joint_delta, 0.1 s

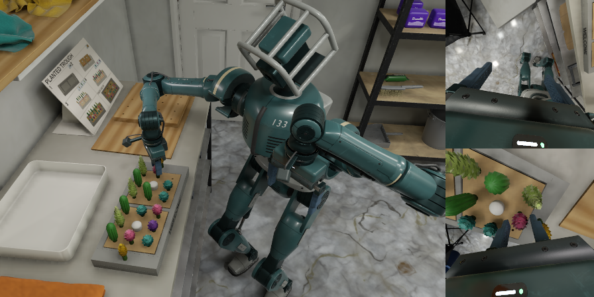R joints 70 65 -66 124 -95 99 -106, 372 -264 93, 0 0 -100, -29 -96 0, 42. L joints 139 59 -96 112 -52 113 -121, 320 260 352, 0 0 -100, 0 -100 0, 110. Torso joints 365. Base. Camera 812 531 960, -52 -54 -66, -73 68 2

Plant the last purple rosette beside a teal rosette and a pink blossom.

R543502533500555550513500
